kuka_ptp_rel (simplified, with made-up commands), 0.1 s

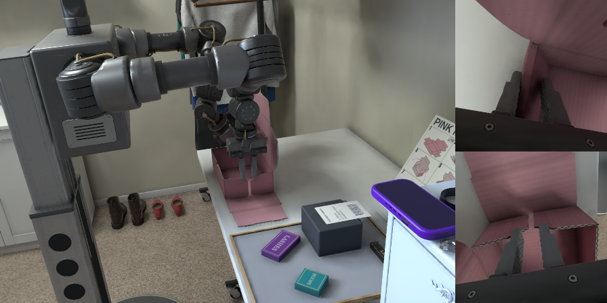R joints 95 9 -116 106 -65 -2 96, 450 -82 896, 0 0 -100, -100 1 0, 22. L joints 90 13 -124 121 -69 -49 17, 487 139 874, 55 -2 -84, -3 -100 0, 26. Torso joints 775. Base. Camera 187 -1186 1491, 17 90 -41, 97 -22 -8

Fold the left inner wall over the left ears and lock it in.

R: PTP_REL {A1 -0.41, A2 -0.04, A3 -0.22, A4 -0.21, A5 0.20, A6 -0.39, A7 -0.17}
R: GRIP(24.7)
L: PTP_REL {A1 -0.42, A2 1.30, A3 0.31, A4 -0.03, A5 1.50, A6 -0.47, A7 -2.16}
L: GRIP(0.4)
SET_torso({t1 3.8})
